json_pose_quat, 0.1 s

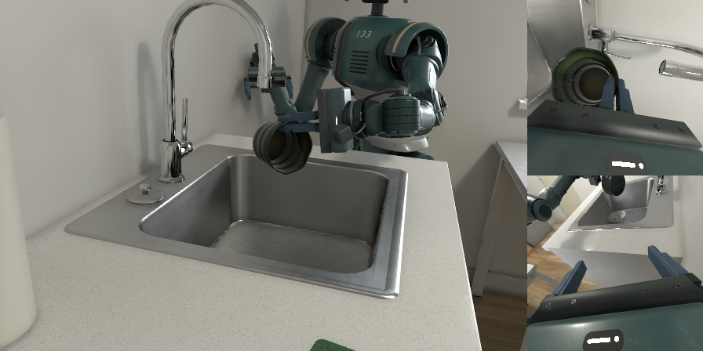R 404 18 276, 32 87 -38, 93 -37 -6, 110. L 609 465 308, 59 -79 -19, 3 -22 98, 6. Camera 1040 1193 505, -44 -83 -34, -89 46 4
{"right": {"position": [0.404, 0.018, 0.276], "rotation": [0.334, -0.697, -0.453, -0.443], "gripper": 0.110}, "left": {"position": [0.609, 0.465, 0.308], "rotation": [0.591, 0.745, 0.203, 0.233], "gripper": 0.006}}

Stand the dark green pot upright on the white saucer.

{"left": {"position": [0.611, 0.472, 0.291], "rotation": [0.523, 0.793, 0.189, 0.247], "gripper": 0.000}}
